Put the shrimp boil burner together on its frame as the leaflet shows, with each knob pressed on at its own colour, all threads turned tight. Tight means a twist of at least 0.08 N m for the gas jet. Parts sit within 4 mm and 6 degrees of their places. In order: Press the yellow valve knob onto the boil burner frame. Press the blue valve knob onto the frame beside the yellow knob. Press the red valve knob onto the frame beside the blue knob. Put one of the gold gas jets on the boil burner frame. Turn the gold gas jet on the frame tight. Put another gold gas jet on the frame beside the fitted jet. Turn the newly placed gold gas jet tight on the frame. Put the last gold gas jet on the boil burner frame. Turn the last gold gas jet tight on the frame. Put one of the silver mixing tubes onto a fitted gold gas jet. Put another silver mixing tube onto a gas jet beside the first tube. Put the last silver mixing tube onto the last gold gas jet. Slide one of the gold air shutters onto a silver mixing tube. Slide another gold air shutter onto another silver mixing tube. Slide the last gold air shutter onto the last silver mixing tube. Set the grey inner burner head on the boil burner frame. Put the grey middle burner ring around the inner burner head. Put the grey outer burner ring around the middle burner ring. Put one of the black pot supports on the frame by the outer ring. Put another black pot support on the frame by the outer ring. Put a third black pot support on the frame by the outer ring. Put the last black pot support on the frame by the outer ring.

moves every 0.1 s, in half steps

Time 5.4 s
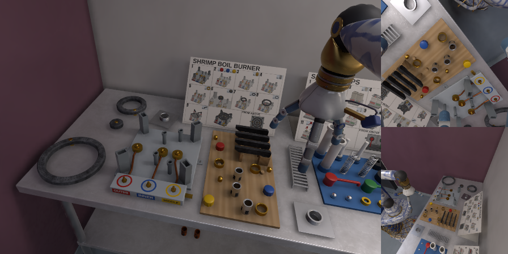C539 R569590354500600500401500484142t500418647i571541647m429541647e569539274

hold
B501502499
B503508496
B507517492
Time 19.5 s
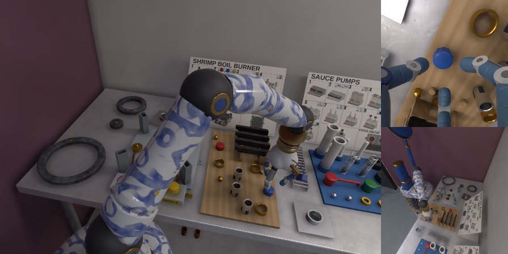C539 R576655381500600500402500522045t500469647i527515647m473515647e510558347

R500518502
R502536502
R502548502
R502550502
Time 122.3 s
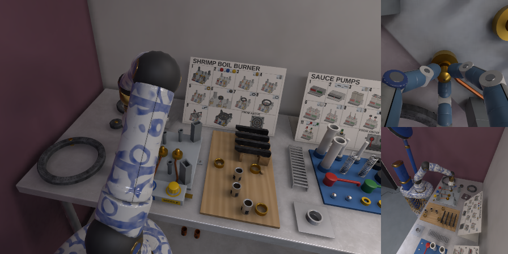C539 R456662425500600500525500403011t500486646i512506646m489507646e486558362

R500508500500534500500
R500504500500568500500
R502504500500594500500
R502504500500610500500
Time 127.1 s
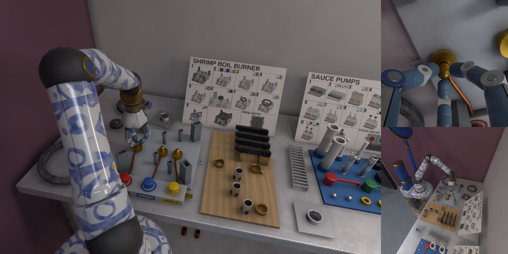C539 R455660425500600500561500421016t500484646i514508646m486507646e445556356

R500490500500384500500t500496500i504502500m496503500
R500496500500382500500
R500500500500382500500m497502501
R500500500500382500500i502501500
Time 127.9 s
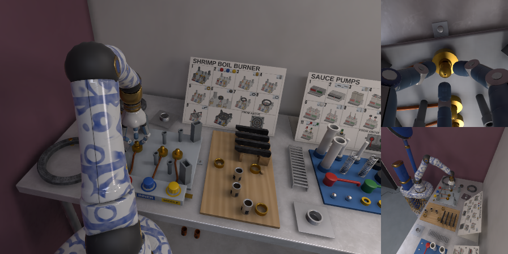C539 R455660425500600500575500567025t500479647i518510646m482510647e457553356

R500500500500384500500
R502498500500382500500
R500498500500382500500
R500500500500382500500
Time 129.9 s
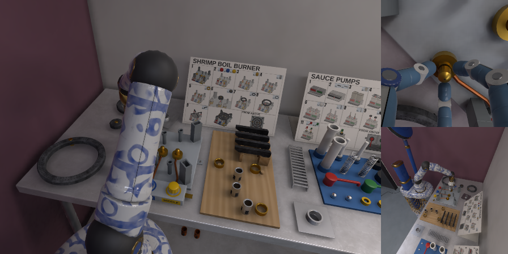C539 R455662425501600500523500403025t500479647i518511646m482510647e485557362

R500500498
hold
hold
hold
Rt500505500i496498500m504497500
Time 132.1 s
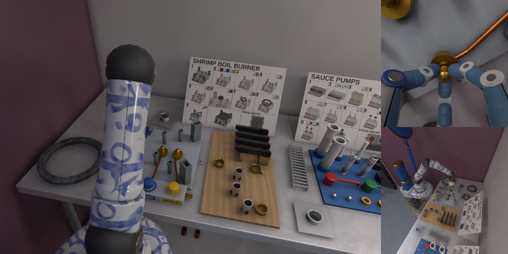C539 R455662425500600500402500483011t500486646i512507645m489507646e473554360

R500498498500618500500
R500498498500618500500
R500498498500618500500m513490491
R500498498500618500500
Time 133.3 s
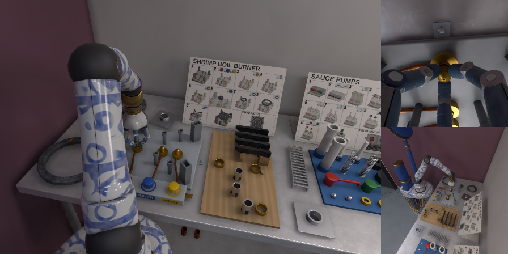C539 R456663425500600500577500563011t500486646i512507645m489507646e457554358

R498496498502620500500
R498496498500620500500
R500498500500618500500
R500498500500618500500e463506496
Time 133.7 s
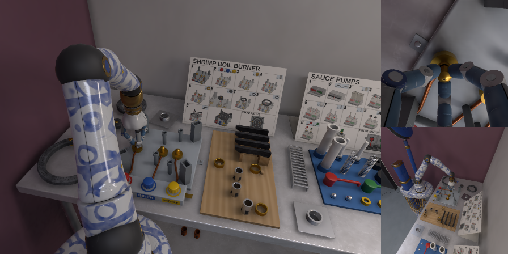C539 R456663425500600500598500480012t500486646i512507646m489507646e451555357

R500498498502618500500
R498498500502618500500
R500496500500618500500
R500496500500618500500
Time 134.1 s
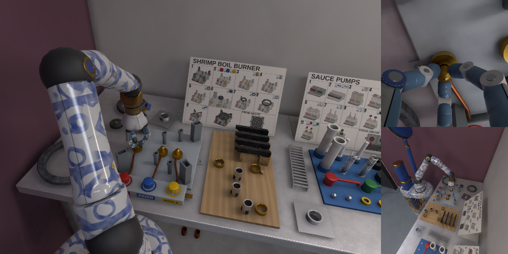C539 R455663425500600500548500412011t500486646i512507646m489507646e444557357

R500498500500592500500
R500496500500546500500
Rm512490492
hold
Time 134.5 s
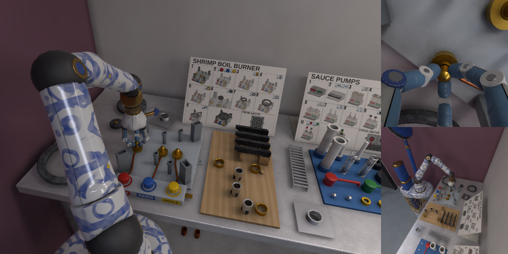C539 R455663425500600500507500400011t500486646i512507646m489507646e440558357

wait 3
R500494500
hold
hold
R502494500500496500500t500509496i490494494m509492494
R502494500500486500500t500503499i497498498m503497498
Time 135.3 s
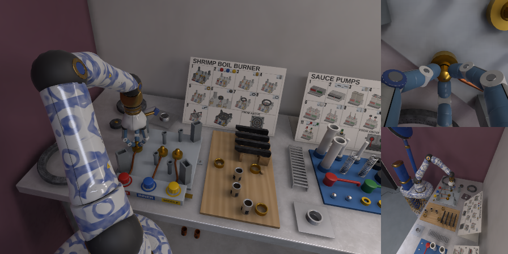C539 R455663425500600500509500400012t500486646i512507646m488506646e441558357

R500490500500460500500t500499500i501500500m500501500
R500486500500430500500t500499500i501501500m499501500
R500484498500406500500t500498500i501501500
R502488498500390500500t500497500i502501500m498501500
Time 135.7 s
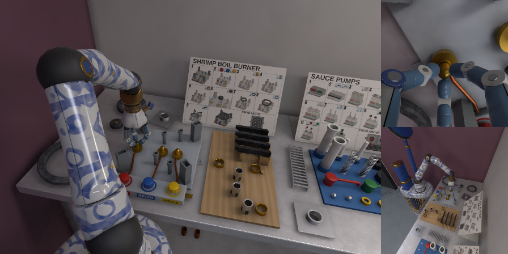C539 R455660425500600500553500415015t500484646i513508646m487507646e445556356

R502492500500384500500t500496500i504502500m496503500
R500498500500382500500
R500500500500384500500t500498500m497502500
R500500500500382500500
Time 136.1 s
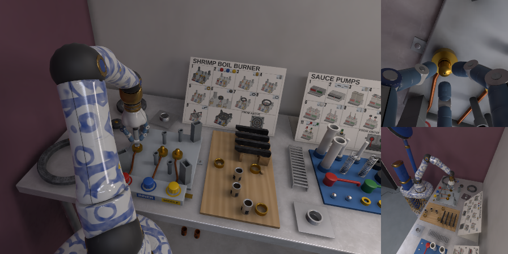C539 R455659425500600500599500485023t500480646i517510646m483510646e452554356

R500498500500382500500t500499500i501501500
R500500500500382498500i501501500
R500500500500382498500i501500500
R500500500498384500500i501500500
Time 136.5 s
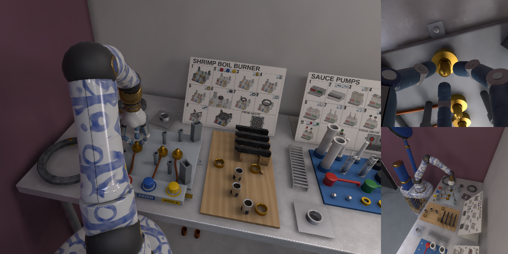C539 R455659425500600501575499567025t500479646i518511646m482510646e457553356

R502498500498384500500i500500501
R500498500498384500500
R500500500500382500500
R500500500500382500500
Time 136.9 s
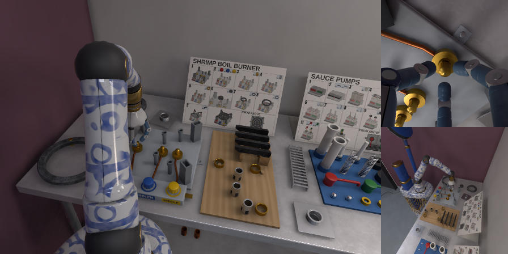C539 R455659425500600500508500600025t500479646i518511647m482510646e463552357

R500500500498382500500
R500500500498384500500
R500500500500382500500
R500498500500384500500
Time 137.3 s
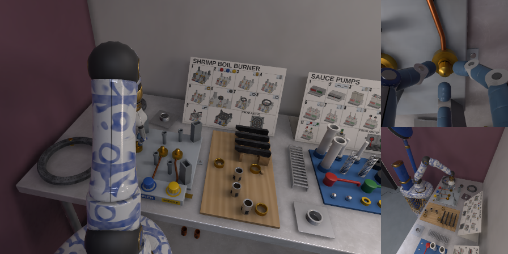C539 R456659425500600500422500562025t500479646i518511647m482510646e468552358

R500498500500382500500
R500500500500382500500
R500500500500382500500
R500500500498384498500e517504504
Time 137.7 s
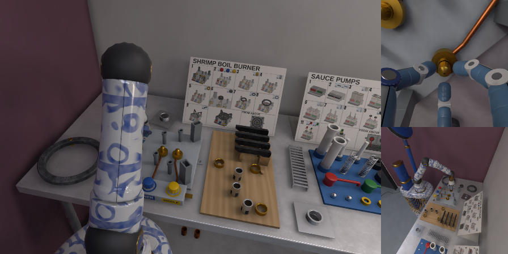C539 R455659425500600500402500480025t500479646i518511647m482510646e473553358

R500500500498382498500
R500502498500382500500
R502504500500384502500
R500506500500382500500
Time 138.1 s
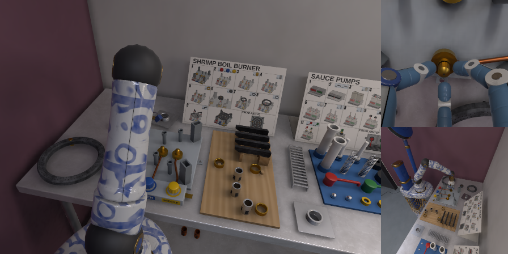C539 R456660425500600500452500412025t500479646i518511647m482510646e478554359

R500510500500382500500
R500512498500390500500
R500510500500432500500
R500504500500476500500
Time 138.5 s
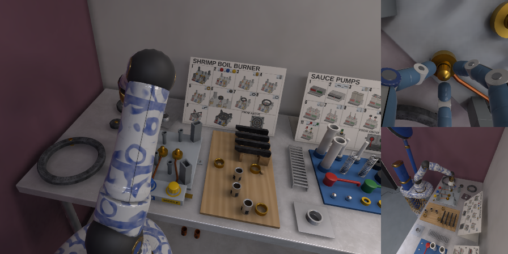C539 R456662425500600500523500403025t500479646i518511647m482510646e484557361

R500500500500496500500
hold
Rt500502500i497498500m502499500
Rt500504500i495497500m504498500
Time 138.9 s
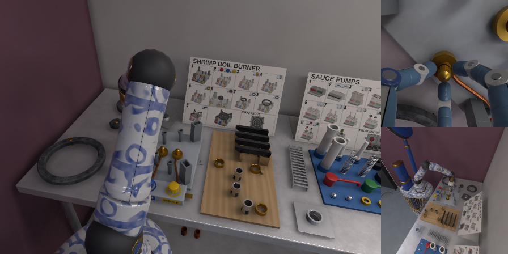C539 R456662425500600500525500403023t500480646i517510647m483510646e484557361

hold
Rt500504500i495497499m504498500
Rt500504500m504498500
Rt500504500i498498500m503498500
Rt500503498i495497497m504497497
Rt500506496i490494494m509495494
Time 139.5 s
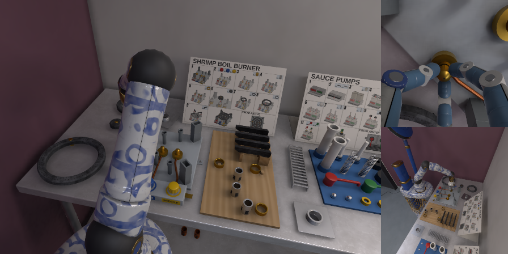C539 R456662425500600500525500403014t500485647i513507647m487508647e484557361

R500500500500506500500t500507496i488493493m511494494
R500498500500534500500m510494495
R500498500500568500500
R500498500500594500500t500508496m510494494
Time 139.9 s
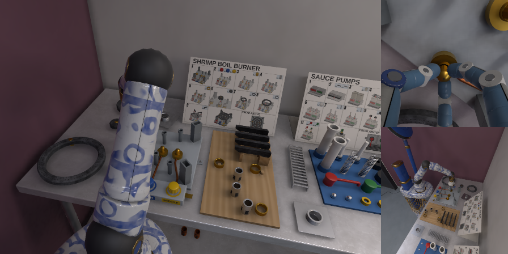C539 R456662425500600500500500400012t500485646i512506646m488507646e482556361

R500498500500610500500t500509496i487494493m511493493
R500498500502616500500t500510495i485493492m513492492
R500498500502618500500t500511495i484493491m513491492
R500498500500620500500
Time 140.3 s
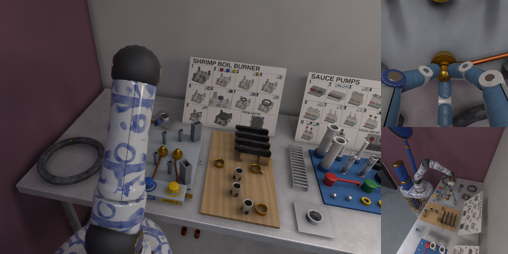C539 R455662425500600500426500433012t500485646i512506646m488507646e476554360

R500498500500620500500
R500498500500620500500
R502496500500618500500
R502496500500618500500
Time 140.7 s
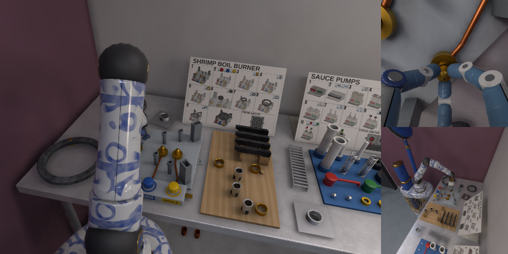C539 R455662425500600500401500515011t500486646i512506646m488507646e470554359

R500498500502618500500
R500498500502618500500
R502498500500620500500
R502498500500620500500
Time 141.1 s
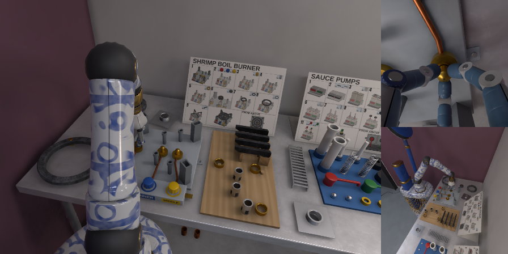C539 R455662425500600500449500586011t500486646i512506646m488507646e465553359

R502498498500618500500
R502496498500618500500
R502498498500618500500
R500498498502618500500
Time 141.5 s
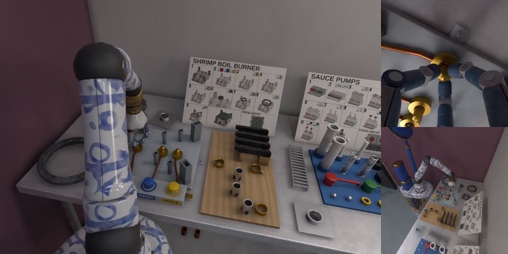C539 R455662425500600500533501594011t500486646i512506646m488508646e460554358

R500498498502620500500
R500498498500620500500
R502496498500618500500
R500496498500618500500
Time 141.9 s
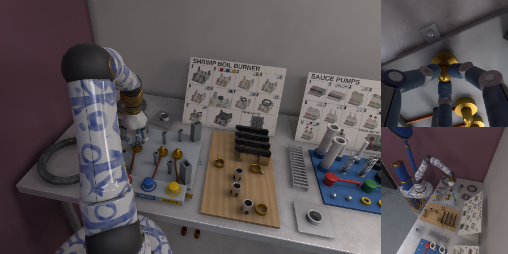C539 R456662425500600500594500534012t500486646i512506646m488507646e454554357

R500498498500618500500
R500498498500618500500i483494490m513490491
R500498498500618500500
R500498498500618500500
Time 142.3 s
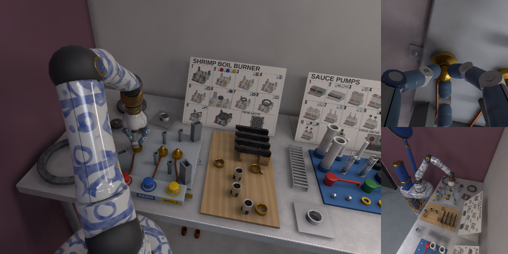C539 R456662425500600500592500460011t500486646i512507646m488507646e448555357

R500498498500620498500
R500496498500620498500
R500496498500610500500
R500498498500568500500
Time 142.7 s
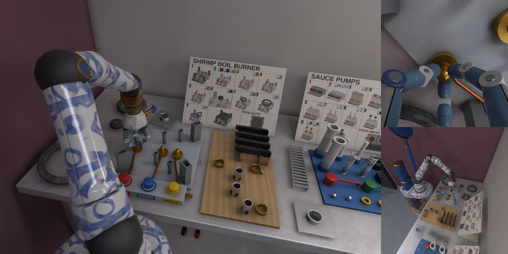C539 R456663425500600500519500402011t500486646i511507646m488507646e441558357

R500496500500526500500
Rt500508495i487495493m511492493
hold
Rt500506497i490496495m509494495
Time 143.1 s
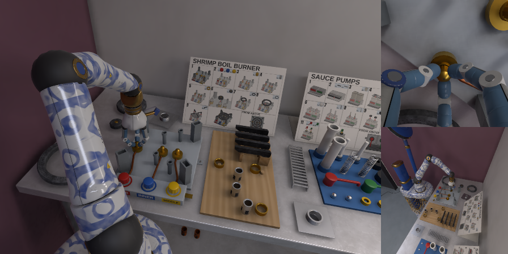C539 R456663425500600500507500400012t500485645i511507646m488507646e441558357

R500496500500494500500t500502499i496499498m503498498
R500496500500484500500t500500501i501500500m499500500
R500494498500458500500t500499500i501501500m499501500
R500490498500430500500t500498500i501501500m499501500
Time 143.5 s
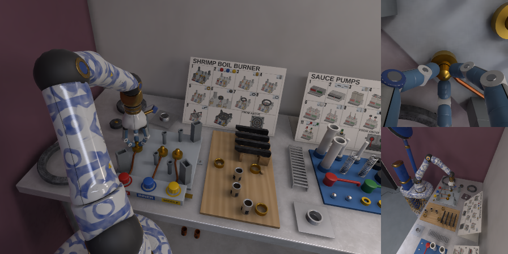C539 R455662425500600500529500404016t500483646i513508646m486508646e442557357

R500488498500406500500t500498499i502501499m498501499
R500488500500390500500t500497500i503501500m497502500
R502492500500386500500i504502500
R502498500500384500500m498502501
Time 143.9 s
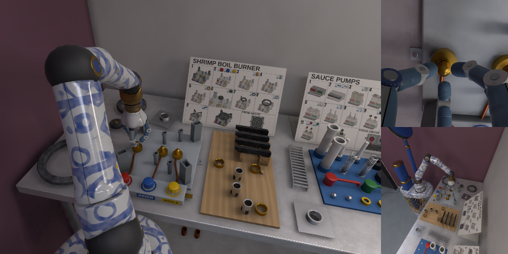C539 R456660425500600500583500444021t500481646i515509646m484509646e448555356

R500500500500382500500t500499500i502501500m498501500
R500500500500380500500t500499500i502501500m498501500
R500498500500380500500
R500498500500382500500m499500501
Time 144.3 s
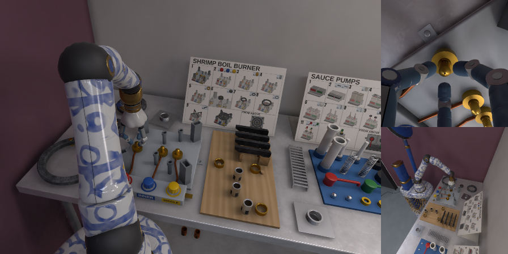C539 R456660425500600500596500529025t500480646i518511646m482510646e454553356

R500500500498384500500
R500500500498382500500
R502500500500382500500
R502500500500384500500
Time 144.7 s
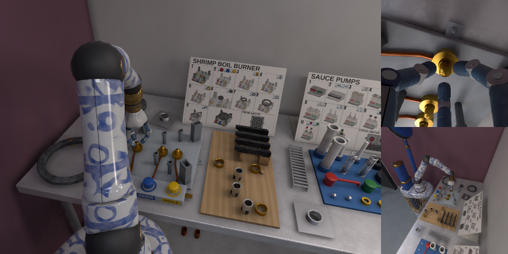C539 R456660425500600500529500596026t500480646i518511646m481510647e460552357

R500500500498384500500e516500502
R500500500498384500500
R500500500500382500500
R500498500500382500500
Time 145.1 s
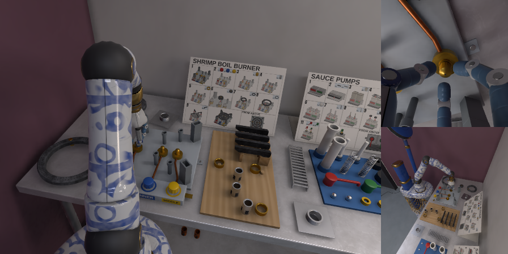C539 R456660425500600500446500584026t500480646i518511646m481510647e464553357

R500498500500382500500
R500500500500382500500
R500500500498382500500
R500500500498382498500
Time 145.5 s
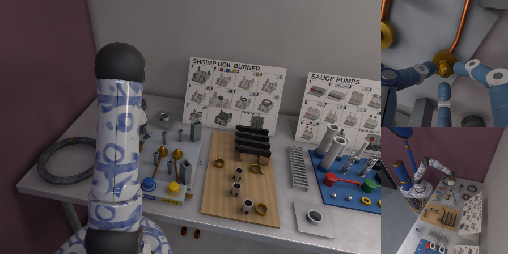C539 R456660425500600499401500512026t500480646i518511646m481510647e470553358

R500500500500384500500
R500500498500384500500
R500500500500382500500
R500500500500382500500
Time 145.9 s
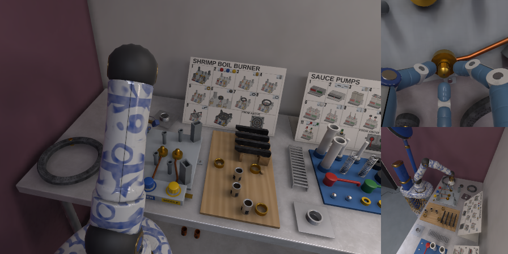C539 R456660425500600500427500432026t500480646i518511646m481510647e475554359

R500504500500382500500
R500508498500384500500
R500512500498384500500
R500512500498390500500
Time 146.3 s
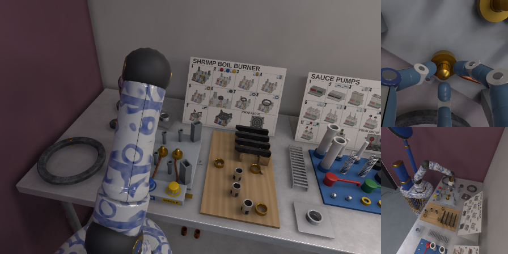C539 R456661425500600500494500400026t500480646i518511646m481510647e482556361

R500508500500430500500
hold
hold
R500500500500500500500
hold
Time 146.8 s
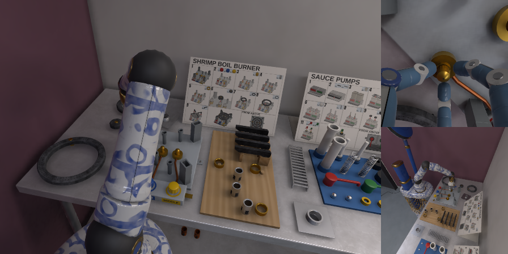C539 R456662425500600500525500403026t500480646i518511646m481510647e484557361

Rt500502501i499499501m503499500
Rt500504501i497498501m505498500
Rt500504500i496498500m505497499
Rt500506500i495497500m505497500
Ri495497500m504498500
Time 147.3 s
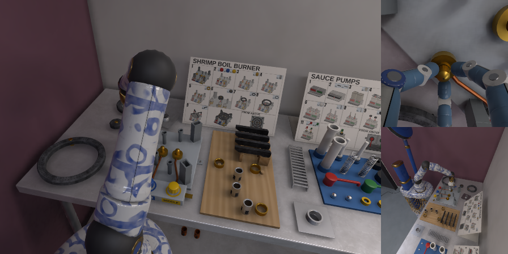C539 R456662425500600500525500403017t500484647i515509647m486508647e484557361

Rt500503498i497498498m503499498
Rt500507496i492495495m508495495
Rt500511493i488493491m513492491
R500498500500506500500t500508496i492495495m509494495
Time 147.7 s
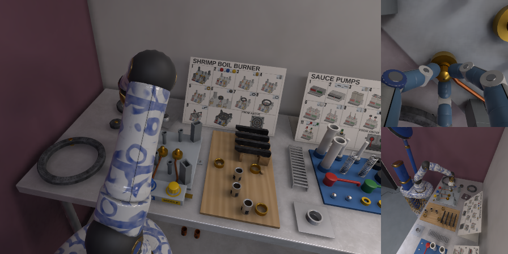C539 R456663425500600500525500403012t500485646i512507645m488507646e484557362

R500498500500534500500t500508496m509494495
R500498500500568500500
R500498500502596500500i491495495m510493494
R502498500502610500500t500510495i490494494m511492493
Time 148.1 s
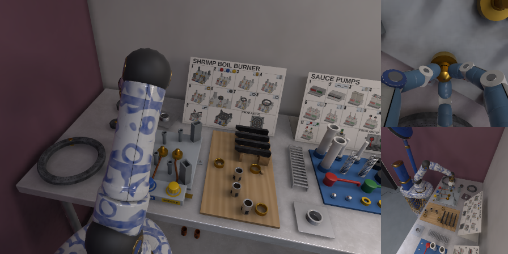C539 R455663425500600500481500402012t500485646i512507645m488507646e481556361

R502496500500618500500t500511495i488494494m513491492
R502496500500620500500t500512494i488493493m513490491
R502498498500618500500
R502498498500618500500
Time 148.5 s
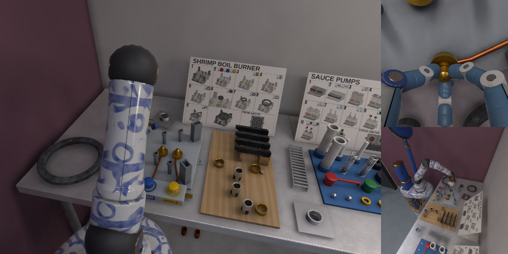C539 R455663425500600500413500452011t500486646i512507645m488507646e475554360

R502496498500618500500
R502496498500620500500
R502496498500620500500
R502496498500618500500
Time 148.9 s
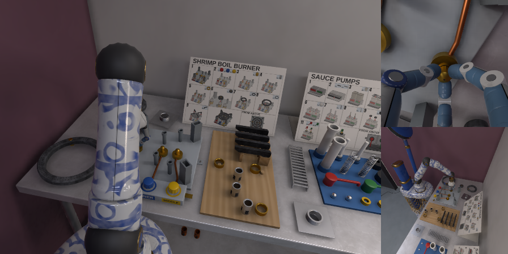C539 R455663425500600500407500536011t500486646i511507645m488508646e469554359

R502496498500618500500
R502496498500620500500
R502496498500620500500t500510495m513488491
R502496498500618500500
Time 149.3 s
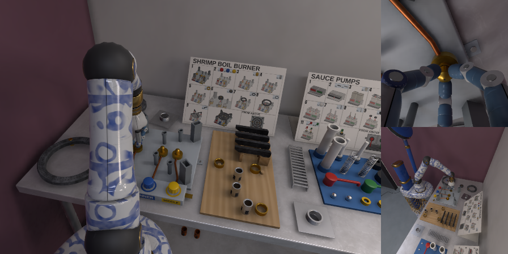C539 R456663425500600500469500595012t500486646i512507645m489508646e464553359

R500498498500618500500
R500498498500618500500
R502496498500618500500
R502496498500618500500
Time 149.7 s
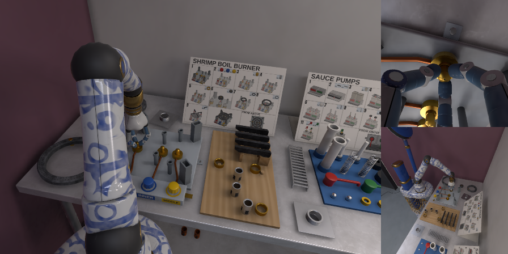C539 R456663425499600500553501585011t500486646i512507645m489507646e459554358

R500496498502618500500
R500496498502620500500
R500496498500618500500
R500496498500618500500
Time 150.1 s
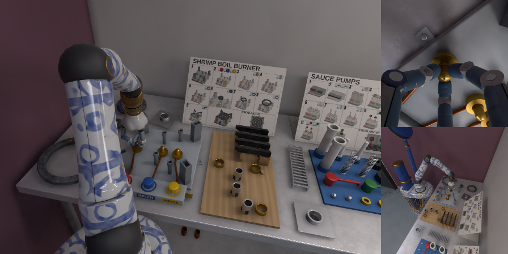C539 R456663425499600500599501513011t500486646i512507645m489507645e453554357

R500496498500618500500
R500496498500614500500i487494493
R500496498500588500500
R500496498500562498500e473506497
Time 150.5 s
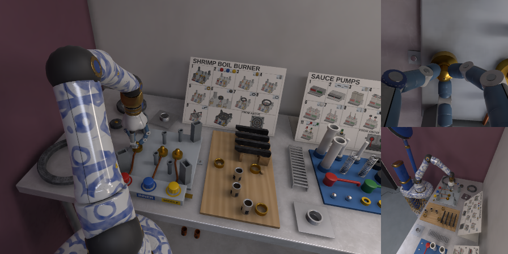C539 R456663425499600500579501439012t500485646i512506645m489507645e447556357

R500496500500550498500t500510495i489496495m509489493
R500496500500548500500t500508496i491499496m506490495
R502496500500548500500
R502498500500548500500
